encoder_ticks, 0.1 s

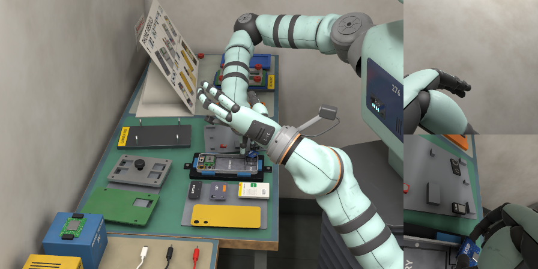R joints 68 67 -83 119 134 -121 -108, 317 -277 32, 2 7 -100, -81 -59 -6, 14, tips 14 20 91, 14 56 92, 5 38 54. L joints 37 43 -3 126 59 -29 98, 483 127 452, 16 -97 17, -89 -22 -39, 81, tips 13 10 103, 18 -89 104, 3 -89 105. Torso joints 252. Base. Camera 684 901 872, -16 -83 -53, -98 22 -4
2820,2808,1107,3402,3572,673,819,14,14,20,91,14,56,92,5,38,54,2465,2535,2012,3487,2718,1718,3161,81,13,10,103,18,-89,104,3,-89,105,252,0,0,2048

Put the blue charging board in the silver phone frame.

2845,2748,1094,3436,3524,603,766,0,14,24,89,15,50,90,5,38,54,2465,2535,2012,3487,2718,1718,3160,81,13,10,103,18,-89,104,3,-89,105,252,0,0,2048
